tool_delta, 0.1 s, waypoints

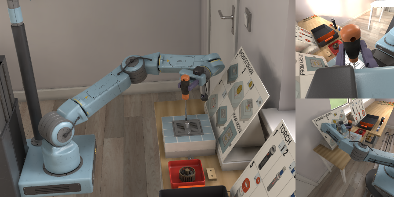R 112 845 1574, -56 6 -83, -83 -2 56, 33. Base. Camera 1078, -3 49 87, 100 5 0

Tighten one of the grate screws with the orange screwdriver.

R492499502488499502467 B500500500
